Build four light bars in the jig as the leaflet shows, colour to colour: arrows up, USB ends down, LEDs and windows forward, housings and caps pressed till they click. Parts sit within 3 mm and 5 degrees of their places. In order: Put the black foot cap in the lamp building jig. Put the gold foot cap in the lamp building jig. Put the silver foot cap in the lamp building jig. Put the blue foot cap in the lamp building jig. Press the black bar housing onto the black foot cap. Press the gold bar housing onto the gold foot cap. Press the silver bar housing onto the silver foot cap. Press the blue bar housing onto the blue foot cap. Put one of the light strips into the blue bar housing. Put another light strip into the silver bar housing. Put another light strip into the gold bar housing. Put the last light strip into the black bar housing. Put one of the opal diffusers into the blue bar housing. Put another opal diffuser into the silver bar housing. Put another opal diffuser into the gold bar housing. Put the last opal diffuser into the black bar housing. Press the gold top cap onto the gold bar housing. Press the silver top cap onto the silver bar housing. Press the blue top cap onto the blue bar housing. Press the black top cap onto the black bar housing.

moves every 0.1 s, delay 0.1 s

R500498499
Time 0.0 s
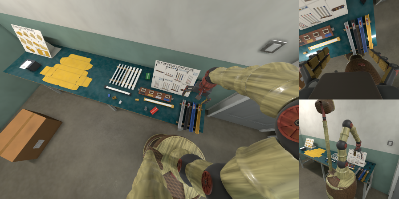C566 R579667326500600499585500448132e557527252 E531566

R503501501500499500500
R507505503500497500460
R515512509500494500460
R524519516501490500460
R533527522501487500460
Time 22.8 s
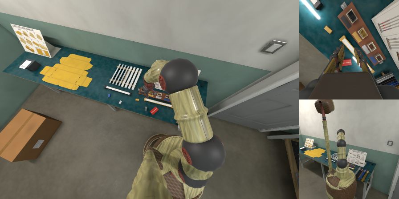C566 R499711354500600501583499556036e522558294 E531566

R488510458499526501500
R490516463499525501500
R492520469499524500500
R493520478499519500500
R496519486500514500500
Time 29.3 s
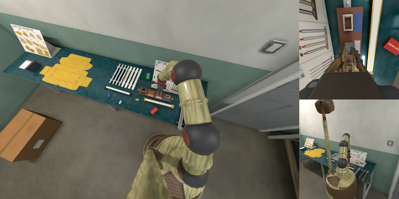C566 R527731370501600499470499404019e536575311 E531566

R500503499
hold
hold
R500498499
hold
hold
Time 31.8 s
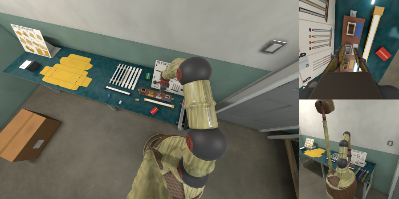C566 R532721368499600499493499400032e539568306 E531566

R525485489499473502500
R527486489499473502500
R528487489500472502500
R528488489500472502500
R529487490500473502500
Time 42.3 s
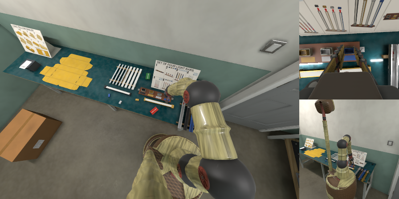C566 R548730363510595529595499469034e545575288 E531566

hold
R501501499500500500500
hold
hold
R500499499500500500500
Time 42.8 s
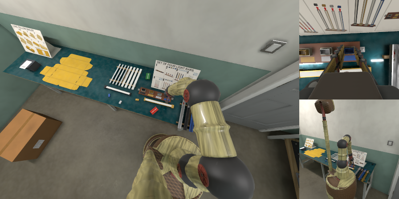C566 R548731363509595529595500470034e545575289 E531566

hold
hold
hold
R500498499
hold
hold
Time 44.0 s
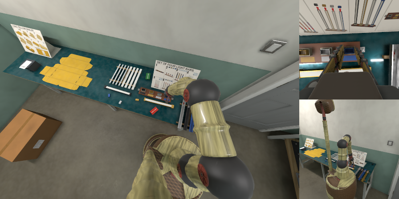C566 R548731363509596528595500470043e545575289 E531566

hold
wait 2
R501497498501500500500
R501493498
R500485498
R500479499
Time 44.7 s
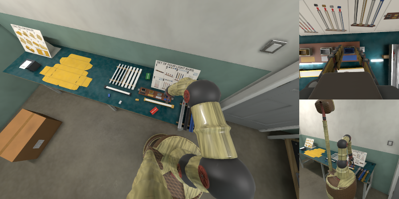C566 R548730363509595529595500470047e545574288 E531566

R500476498
R500475499
R500479499
R500486499
R501493499
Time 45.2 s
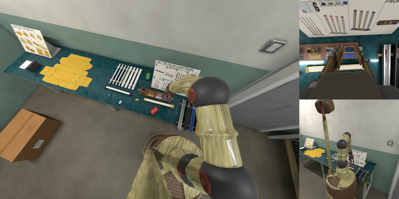C566 R548719363509595529595500470047e545565285 E531566

hold
hold
R500498498
hold
hold
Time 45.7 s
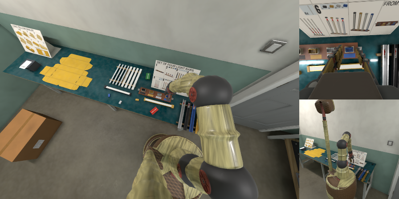C566 R548717363509595529595500470047e545564284 E531566

B499501501
B497505503
B494511505
B490518508
B487523512
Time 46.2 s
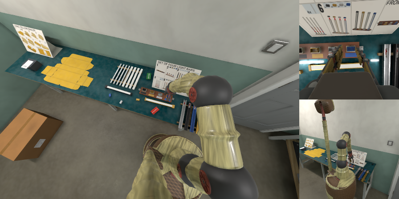C566 R547717363509595529595500470047e544564284 E531566

B484528515
B481532516
B479536518
B477540520
B475542522
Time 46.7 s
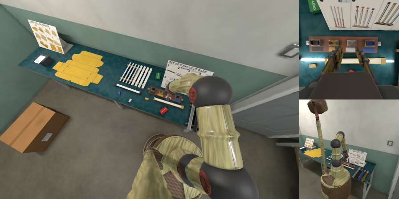C566 R548717363509595529595500470047e541564284 E531566

B474544522
B474545523
B474545523
B474543522
B475542521
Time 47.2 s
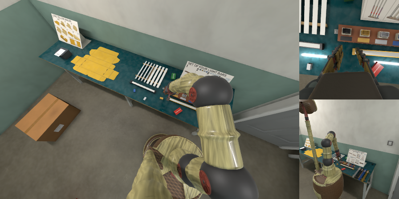C566 R548717363509595529595500470047e545564284 E531566

B477540520
B479537519
B481532517
B484528514
R501498498501500500500 B487523511
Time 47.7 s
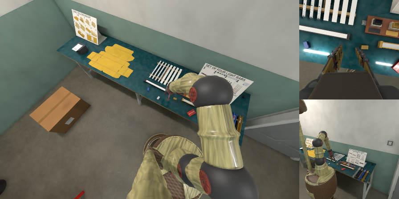C566 R549717363509595529595500470047e545564284 E531566

B490517509
B493512506
R501498499500500500500
hold
hold
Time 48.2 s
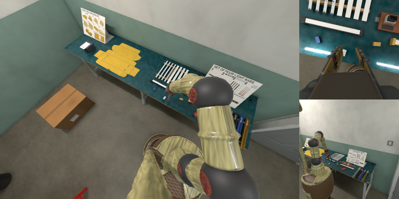C566 R549717363510595529595500470047e547564284 E531566

hold
hold
hold
E488499
E462498
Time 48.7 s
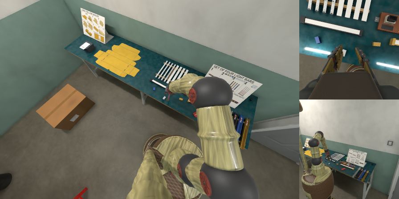C566 R548717363510595529595500470047e545564284 E531566

E429497
E400495
E384495
E387495
E408496
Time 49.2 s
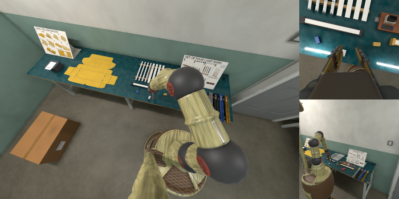C565 R500718371498595531600500506047e525565297 E510565

E442497
hold
hold
hold
hold
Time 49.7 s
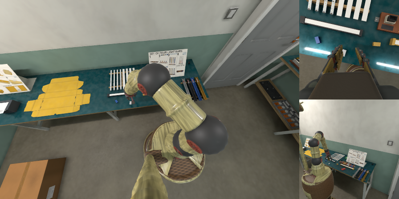C564 R457718364489595529593500538047e505565301 E492564

hold
hold
R508499500500501500500
R517499502499502499494
R530498505498502498500
R541498507498502497500
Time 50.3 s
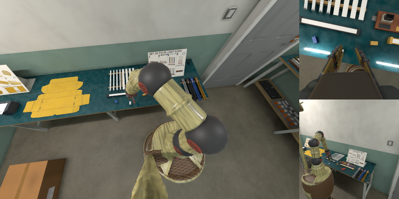C564 R463718365490596527593499536046e507563303 E491564

R552499510498503496500
R559498512497504494500
R563497513496504494500
R563496513496504494500
R563496513496505493500
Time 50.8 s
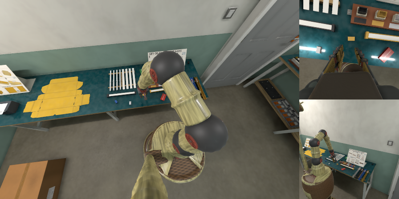C564 R490718370499598522595494532041e516560309 E491564

R563495513496505493500
R563495512496504494500
R564495511495504494500
R564495511494504495500
R564495510494504495500
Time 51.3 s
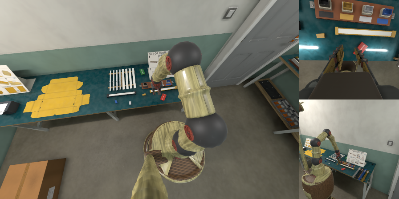C564 R523716377509599513596488525041e529557316 E491564

R564495508494504495500
R564495508493504496500
R564494507492503497500
R564495507492502498500
R564496506492502499500
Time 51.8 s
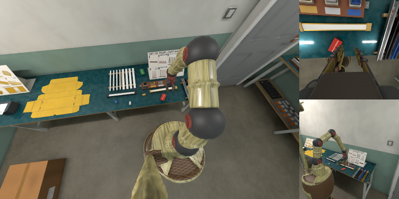C564 R556714381514599498597487521041e544558323 E491564

R564496505491502500500
R564496504491500501500
R564498504491499502500
R563500505491499503500
R562503506492500504500
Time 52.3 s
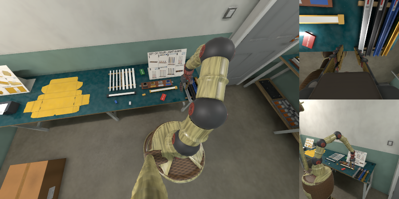C564 R589713383509598482597495522041e563563330 E491564

R558509506495502503500
R552514506497503501500
R540517505498503500500
R527517505500503499500
R513514502501503499500
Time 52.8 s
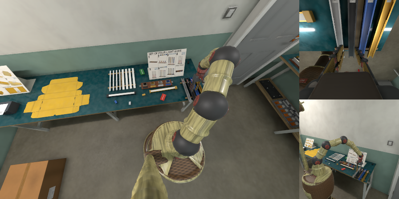C564 R617722387502596473599502517041e583580338 E491564

R505507501501503499500
R501502500
hold
R499499499500500499500
hold
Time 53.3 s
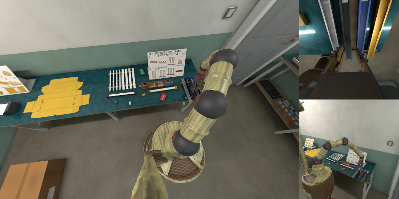C564 R618724387503596474599501514041e585582339 E491564

hold
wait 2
R498497499
hold
R498498499
hold
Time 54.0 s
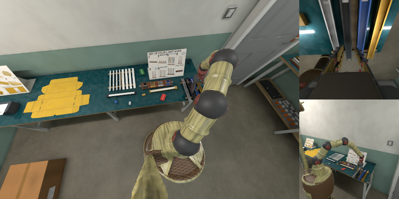C564 R618724387503596474599501514041e584582339 E491564

hold
hold
R499501499
R498504499
R497510499
R498515499501499500500
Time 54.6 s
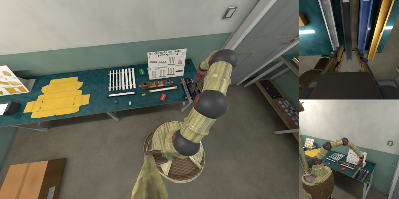C564 R618726387503596474599501514041e584583339 E491564

R498518498
R499517498500500500479
R499513499
R499508499
R499502499
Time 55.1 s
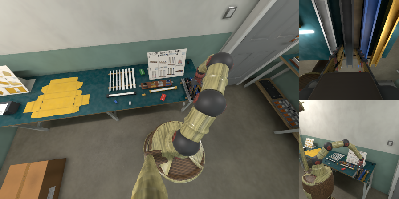C564 R617735387503596474599501515041e585589342 E491564

hold
hold
hold
hold
hold
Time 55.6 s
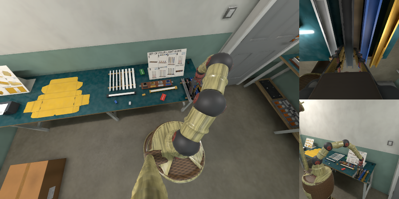C564 R617736387503596474599501515030e585589342 E491564

R499494499
R499490499
R499483500
R498478499
R493473500502500501500
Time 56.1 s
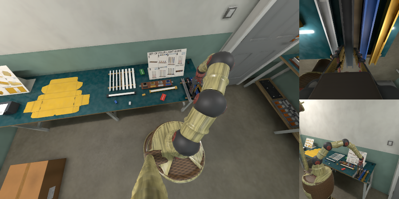C564 R617730387503597474599501515029e584585340 E491564

R485471500503500502500
R473470505506501504500
R461473510509502507500
R451475516513502509500
R445477521516502510500
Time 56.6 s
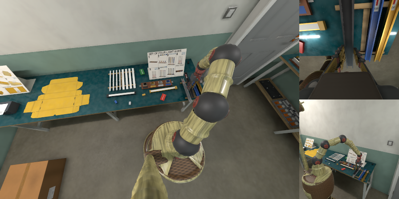C564 R604718390496599485599506514029e579574335 E491564

R443476523518502510500
R444473523520501508500
R444470519521500503500
R444469513521498498500
R443470505521498492500
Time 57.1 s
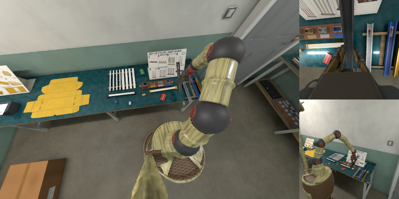C564 R574705402486597520598511516029e566559324 E491564

R446473499519498488500
R459481496514498490500
R473489497509499493500
R481494498507500495500
R481495498507500495500
